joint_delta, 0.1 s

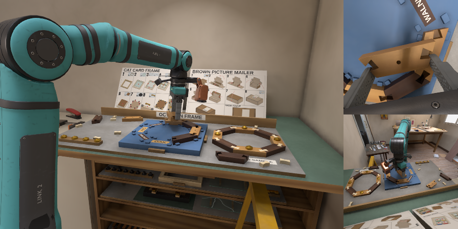R joints 9 3 94 3 85 46, 676 -83 97, -4 5 -100, 81 58 0, 87. Base. Camera -138 -461 338, 87 42 -26, 44 -90 1

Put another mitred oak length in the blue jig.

R463456552515489644490 B500500500
